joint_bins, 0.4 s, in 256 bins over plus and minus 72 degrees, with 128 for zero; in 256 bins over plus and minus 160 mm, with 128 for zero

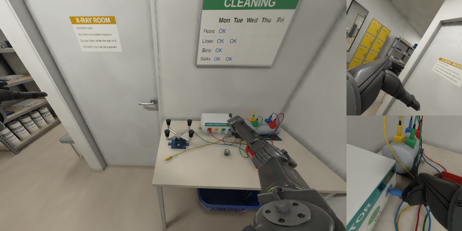R joints 35 59 -24 47 31 -65 115, 483 -714 39, 50 -7 -86, -50 -84 -22, 0, tips 5 42 102, 14 41 105, 6 38 53, -8 36 47, -18 35 43. L joints 121 55 -101 125 23 -75 161, 573 177 496, 86 -48 -18, -51 -83 -23, 81, tips 13 10 103, 18 -89 104, 3 -89 105, -11 -90 102, -24 -88 86. Torso joints 774. Base. Head -28 33. Camera 125 -40 605, 74 -39 -54, -47 -88 0

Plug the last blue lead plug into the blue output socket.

129 127 128 127 127 128 128 1 129 129 127 129 126 127 128 128 128 128 128 128 128 128 128 128 128 128 128 128 128 128 255 128 128 128 128 128 128 128 128 128 128 128 128 128 128 128 128 128 128 128 128 128
